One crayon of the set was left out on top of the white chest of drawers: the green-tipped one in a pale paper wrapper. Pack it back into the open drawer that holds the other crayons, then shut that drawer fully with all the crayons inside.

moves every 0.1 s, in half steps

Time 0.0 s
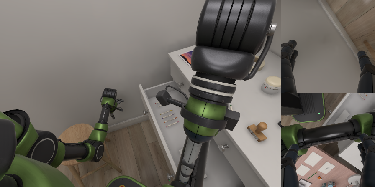C548 R519586285500600500548500588126t500425646i512574647m488574647e539611325 L424733423507588547453545424126t500575645i512426647m488426647e411689326

R500500497 L500498500
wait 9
R500494497 L500492497
R500480497e500484500 L500480497e500482500
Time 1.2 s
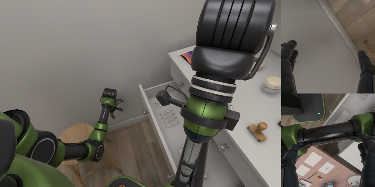C548 R519586285500600500548500588126t500425646i512574647m488574647e539611325 L424733423507588547453545424126t500575645i512426647m488426647e411689326

R500466497e500470500 L500466497e500466500
R500460497e500464500 L500460500e500458500
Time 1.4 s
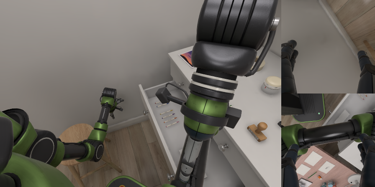C548 R519583285500600500548500588126t500425646i512574647m488574647e539609325 L424731422507588547453545424126t500575645i512426647m488426647e411687326

R500468497 L500468500e502466501
hold
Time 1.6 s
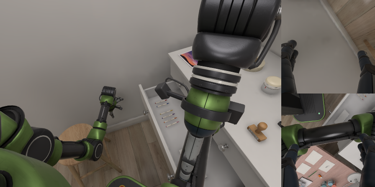C548 R519580285500600500548500588126t500425646i512574647m488574647e539606325 L424728422507588547453545424126t500575645i512426647m488426647e411684326

hold
hold
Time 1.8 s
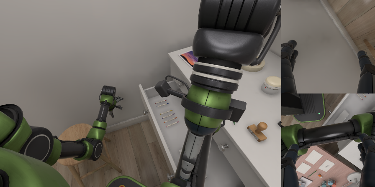C548 R519580285500600500548500588126t500425646i512574647m488574647e539605325 L424727423507588547453545424126t500575645i512426647m488426647e411683326

hold
R503498495500502500500 L509490491506496495500t500496500i500504500m500504500
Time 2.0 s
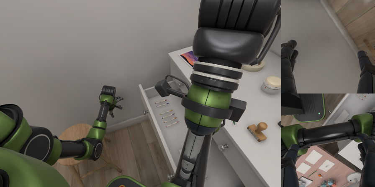C548 R519579285500600500548500588126t500425646i512574647m488574647e539605325 L424727423507588547453545424126t500575645i512426647m488426647e411683326

R507496493499506502500 L520484482512490489500t500488500i500512500m500512500
R512492489498510503500 L534472470520484482500t500488500i500512500m500512500
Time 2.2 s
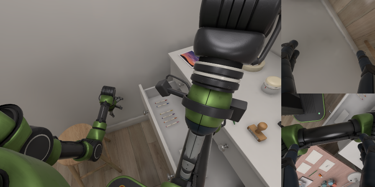C548 R520579285500600500549500587126t500425646i512574647m488574647e540605324 L425726422508587549455547424126t500573646i512429647m488429647e410683324

R516490484495512504500 L545460461525478478500t500489500i500511500m500511500
R518488481494514505500 L550446457527476472500t500489500i500511500m500511500
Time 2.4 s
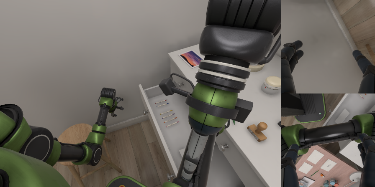C548 R521579284499600499552502585126t500425646i512574647m488574647e543604323 L428723419510583555463555425106t500563646i512439647m488439647e410685319

R518488481494514505500 L554438455528474471500t500489500i500511500m500511500
R518488481494516505500 L555430453525472468500t500489500i500511500m500511500
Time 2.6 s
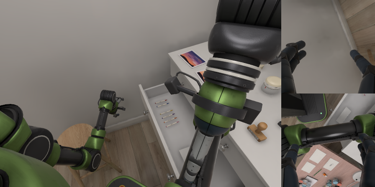C548 R523578282497600497555504583126t500425646i512574647m488574647e547604321 L433718416512577562473563427093t500556646i512446647m488446647e409686313

R520490482494516505500 L556422451523472467500t500489500i500511499m500511499
R520490482494516505500 L556416451520470465500t500489495i500511494m500511494
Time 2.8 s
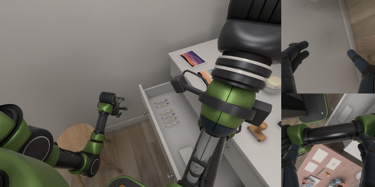C548 R524577281495600495559507581126t500425646i512574647m488574647e550604319 L437713412513572568484570430080t500549646i512452647m488452647e408687308

R520488482494516505500 L557412450518470464500t500489491i500512490m500512490
R520488482494514505500 L559408451516472463500t500487484i500513485m500513485
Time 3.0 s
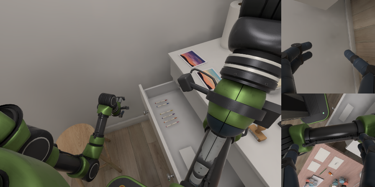C548 R526576280493600494562509578126t500425646i512574647m488574647e554604316 L442706409514567573497574433064t500542642i512460642m488460642e408688305

R518488481494514505500 L560406449513472460500t500489488i500511489m500511489
R518488481494514505500 L562404451509472460500t500489492i500510493m500510493
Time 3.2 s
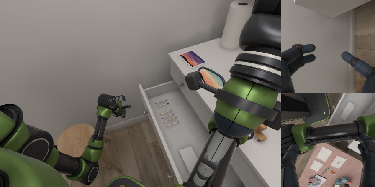C548 R527575278492599492565511575126t500425646i512574647m488574647e557604314 L447698405514562577510576436048t500534632i512469633m488469633e407688302

R517488483494516505500 L566406448507472459500t500498499i500500499m500500499
R519488484494516505500 L570406449503472458500t500488495i500509497m500509497
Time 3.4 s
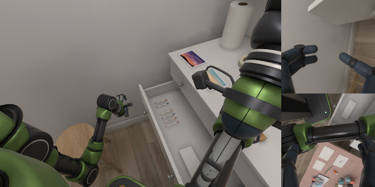C548 R529574277490599491568514572126t500425646i512574647m488574647e561604312 L452690401515559579524576439040t500529630i512472631m488472631e407688301

R519488484494516505500 L572408450498472457500t500496498i500503499m500503499
R518490481493516503500 L576410451494474459500t500490495i500508497m500508497
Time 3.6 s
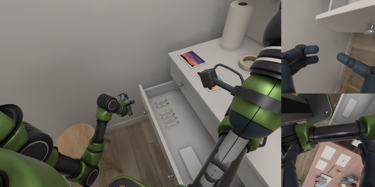C548 R530573276488599490571516569126t500425646i512574647m488574647e564604309 L457683397515557581537573442031t500524628i512476630m488476630e408688301

R518490481493514503500 L581414452490474459500t500503502i500499501m500499501
R518488481494514505500 L588418452486474461500
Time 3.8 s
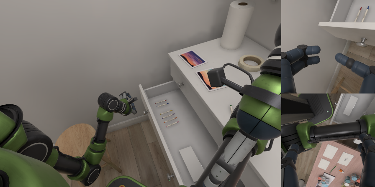C548 R532573274486598488573518565126t500425646i512574647m488574647e566604306 L464676393515557581549567444027t500522627i512478629m488478629e410688303

R520488482494516505500 L595422452482474460500
R519488484494516505500 L602426452478476462500
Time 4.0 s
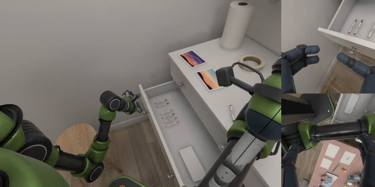C548 R533572273484598487576520562126t500425646i512574647m488574647e569604303 L471670390515559579560558445034t500526629i512475630m488475630e414687307

R517488483494516505500 L609432452474478464500
R513490485495512504500 L615434454471478468500
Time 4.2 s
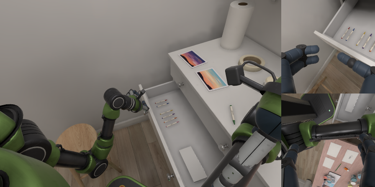C548 R535571272483598487578522559126t500425646i512574647m488574647e572604301 L477666387516562577567551445034t500527630i512475630m488475630e420686311

R512492486496510502500 L620438455469478471500
L623440454468480475500
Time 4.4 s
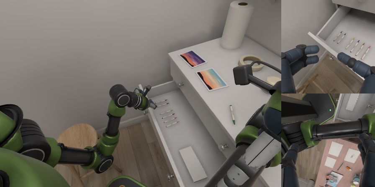C548 R536570270481597486580524556126t500425646i512574647m488574647e573604298 L489660382517567572576538447035t500527630i512475630m488475630e428683315

R503496495499504502500 L623442454467482477500
L624442453467482481500
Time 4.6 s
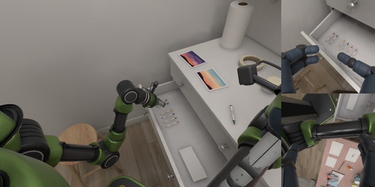C548 R537570270480597485580524554126t500425646i512574647m488574647e574604297 L499655379517573567581528448035t500527630i512475630m488475630e436679319

L622444451465482483500
L623444450466484486500
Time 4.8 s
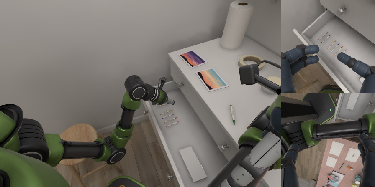C548 R537570270480597485580525554126t500425646i512574647m488574647e575604297 L509651375517578560584520450035t500527630i512475630m488475630e444675321

L622444449466484489500
L621444446467486491500
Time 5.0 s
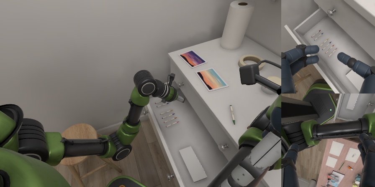C548 R537570270480597485580525554126t500425646i512574647m488574647e575604297 L519647371517583554587512453035t500527630i512475630m488475630e452669323

L620446445467486494500
L619446442466484496500
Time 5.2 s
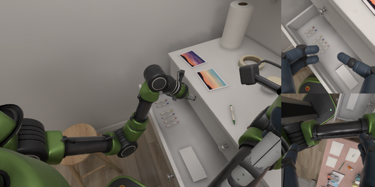C548 R537570270480597485580525554126t500425646i512574647m488574647e575604297 L529643366516587547589507455035t500527630i512475630m488475630e460663324

L619448439466484496500
L618448436467484499500
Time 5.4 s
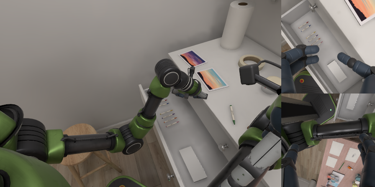C548 R537570270480597485580525554126t500425646i512574647m488574647e574604297 L539639361515591539591503459035t500527630i512475630m488475630e468657324

L618452434467484501500
L617454431465484505500
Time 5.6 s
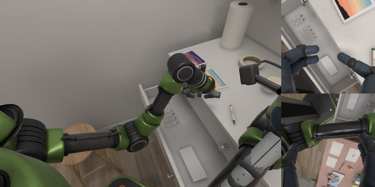C548 R537570270480597485580525554126t500425646i512574647m488574647e574604297 L546636357513593533593500462035t500527630i512475630m488475630e474649323

L617460428464484506500
L615468427463482508500
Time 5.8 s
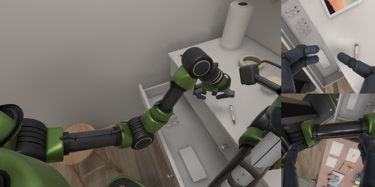C548 R537570270480597485580525554126t500425646i512574647m488574647e574604297 L558632350509597522595498468035t500527630i512475630m488475630e480641322

L611478426463480511500
L595488435468482511500
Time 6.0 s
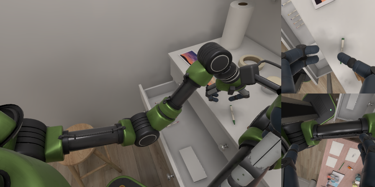C548 R537570270480597485580525554126t500425646i512574647m488574647e574604297 L565631346506599515596498472035t500527630i512475630m488475630e486632321

L572496446473484510500
L544500465
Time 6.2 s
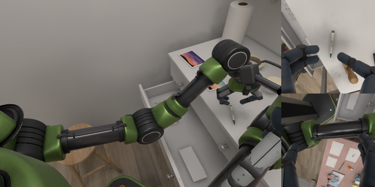C548 R537570270480597485580525554126t500425646i512574647m488574647e574604297 L574630339501600504598500478035t500527630i512475630m488475630e489624320

R496498499 L520502482490494503500
hold
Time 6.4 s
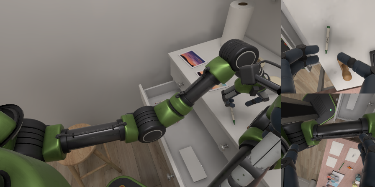C548 R537570270480597486580525554126t500425646i512574647m488574647e574604297 L576630337499600501598501480035t500527630i512475630m488475630e490621319

hold
hold
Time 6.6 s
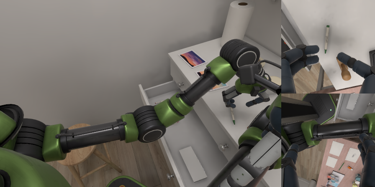C548 R537570270480597486580525554126t500425646i512574647m488574647e574604297 L577630337499600500598501481035t500527630i512475630m488475630e490621319

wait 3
R496498499 L497496500
R494498498
hold
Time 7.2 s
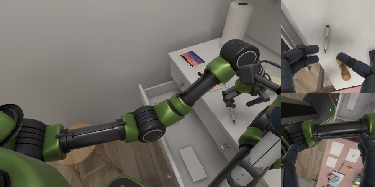C548 R537570270480597485580525554126t500425646i512574647m488574647e574604297 L577630337499600500598501480035t500527630i512475630m488475630e490621319

hold
hold
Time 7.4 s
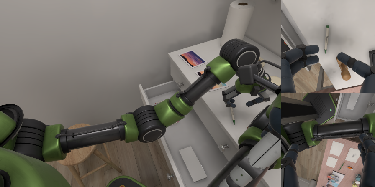C548 R537570270480597486580525554126t500425646i512574647m488574647e574604297 L577630337499600500598501480035t500527630i512475630m488475630e490621319

hold
L494516501t500495500i500505500m500505500
L492536501
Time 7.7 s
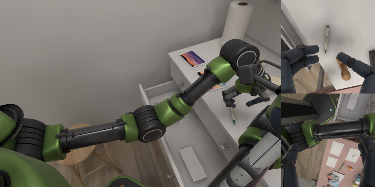C548 R537570270480597486580525554126t500425646i512574647m488574647e574604297 L577630337499600500598501480033t500526630i512476631m488476631e490621319

L488558504500500497500t500495500i500505500m500505500
L488568504i500502500m500502500
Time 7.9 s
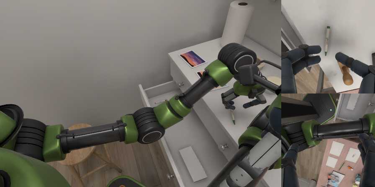C548 R537570270480597486580525554126t500425646i512574647m488574647e574604297 L576634337500600500598500480026t500522630i512479630m488479630e489625319

L490568503t500495498i500503499m500503499
L494560501t500497500i500503500m500503500
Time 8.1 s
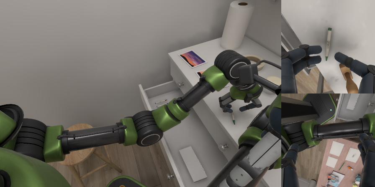C548 R537570270480597486580525554126t500425646i512574647m488574647e574604297 L575640338500600500598500480023t500521629i512480630m488480630e487629319

L496546499t500495498i500504499m500504499
L496532499t500500501i500501501m500501501
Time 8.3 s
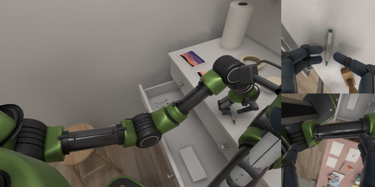C548 R537570270480597486580525554126t500425646i512574647m488574647e574604297 L575645338500600500598500480018t500518629i512482630m488482630e486632319

L496520499
L497512500
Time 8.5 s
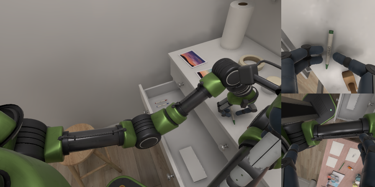C548 R537570270480597486580525554126t500425646i512574647m488574647e574604297 L575647338500600500598500480018t500518629i512483631m488483631e486633319

hold
hold
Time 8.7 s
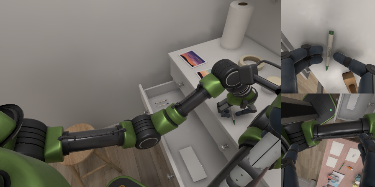C548 R537570270480597486580525554126t500425646i512574647m488574647e574604297 L575647338501600500598499480019t500518629i512482631m488482631e485634319

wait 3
L498498499
L498496499t500496500i500505500m500505500
Lt500495500
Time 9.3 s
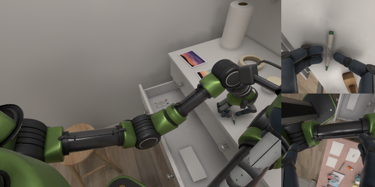C548 R537570270480597486580525554126t500425646i512574647m488574647e574604297 L575647338500600500598499480018t500518629i512483631m488483631e486634319

Lt500495500i500506500m500506500
Lt500495500i500506500m500506500
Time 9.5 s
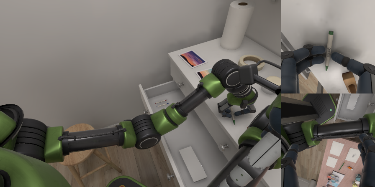C548 R537570270480597485580525554126t500425646i512574647m488574647e574604297 L575647338500600500598500480010t500514629i512487631m488487631e486634319

Lt500495500i500506500m500506500
Lt500495500i500506499m500506499
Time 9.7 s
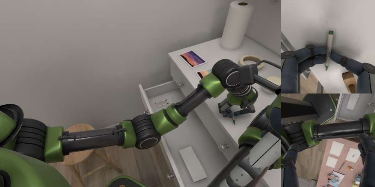C548 R537570270480597485580525554126t500425646i512574647m488574647e574604297 L575647338500600500598500480004t500511629i512490631m488490631e486634319

Lt500495500i500506499m500506499
Lt500497498i500502498m500502498
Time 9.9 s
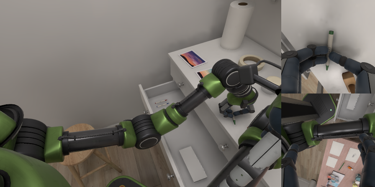C548 R536570270480597486580525554126t500425646i512574647m488574647e574604297 L575647338500600500598499480001t500510630i512492631m488492631e486634319

Lt500497497i500502498m500502498
L497498500
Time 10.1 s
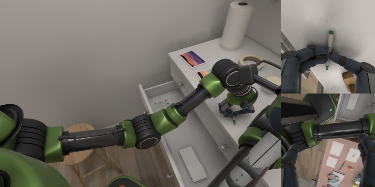C548 R537570270480597486580525554126t500425646i512574647m488574647e574604297 L575647338500600500598500480000t500509629i512492631m488492631e486634319

Lt500496498i500504498m500504498
L496496499t500497499
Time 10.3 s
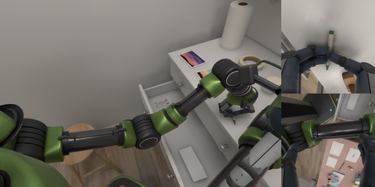C548 R537570270480597486580525554126t500425646i512574647m488574647e574604297 L575647338500600500598500480000t500509628i512492630m488492630e486634319

hold
L498496499
